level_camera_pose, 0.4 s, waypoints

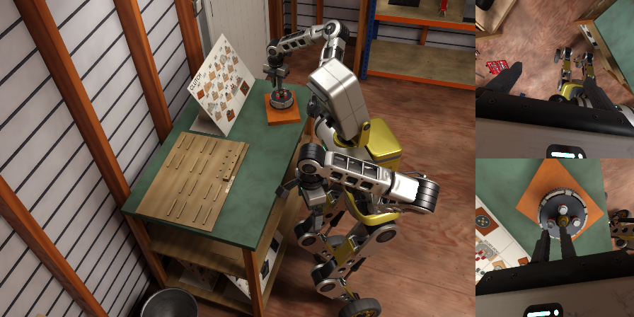R 44 1377 1647, 0 100 0, 84 0 -54, 18. L 93 1060 737, 0 100 0, -24 0 97, 110. Base. Camera 1527, -7 75 66, 100 10 0
R511844662500600500584500446018 L523765434500600500476500597110 B500500500

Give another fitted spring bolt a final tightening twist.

R511844657501600500598499521018
